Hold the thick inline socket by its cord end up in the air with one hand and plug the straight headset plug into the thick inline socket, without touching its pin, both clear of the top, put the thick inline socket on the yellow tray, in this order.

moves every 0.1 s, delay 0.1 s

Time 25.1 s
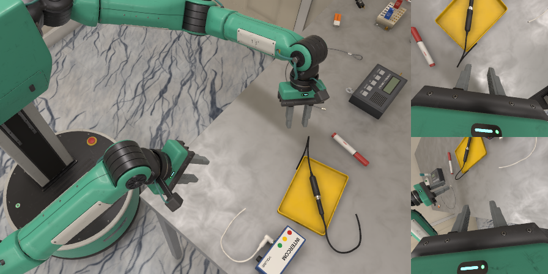C561 R496696342560574529449564443040e388694286 L562720387503593464401499490033e493695465

hold
hold
hold
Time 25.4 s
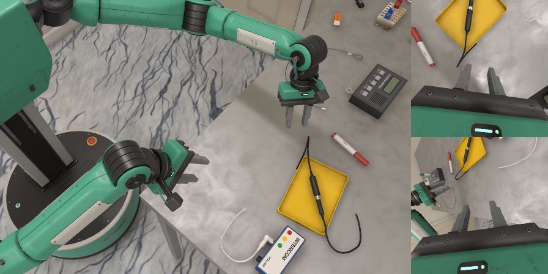C561 R496696342560574529449564443040e388694286 L562720386503593464401499490033e493695465

done
